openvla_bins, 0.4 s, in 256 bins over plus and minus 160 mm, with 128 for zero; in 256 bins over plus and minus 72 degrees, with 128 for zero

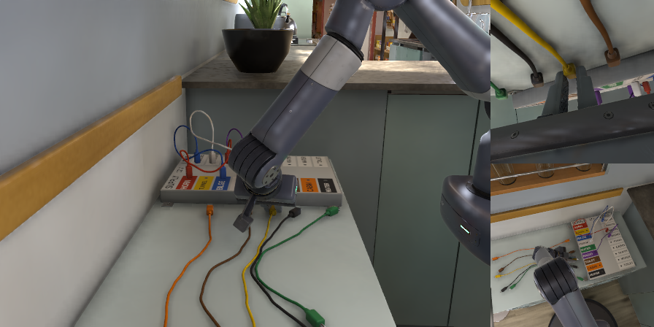R 57 86 979, 18 40 90, -97 -7 23, 13. Base. Camera 383, 0 -96 -29

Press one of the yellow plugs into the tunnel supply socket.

127 122 124 128 128 128 0 128 128 128
